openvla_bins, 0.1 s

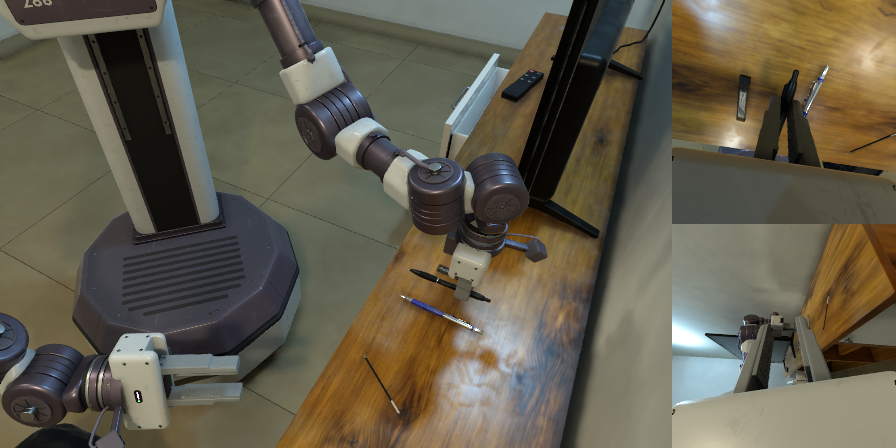R -113 184 577, 100 -2 3, 1 91 41, 30. L 208 115 791, -1 72 70, -48 61 -63, 11. Camera 664, 0 -71 -70

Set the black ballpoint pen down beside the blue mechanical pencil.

128 128 128 128 128 128 75 128 132 132 129 128 127 16
